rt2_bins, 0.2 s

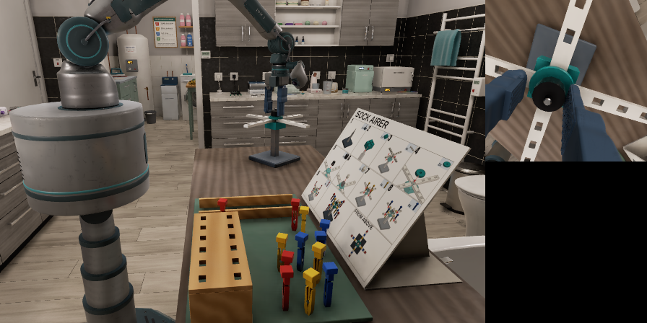R 684 4 197, 0 -1 -100, 30 -95 1, 46. Base. Camera -20 -1060 413, 43 85 -31, 89 -46 -1

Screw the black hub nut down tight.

0 131 128 129 128 128 160 124 128 128 128
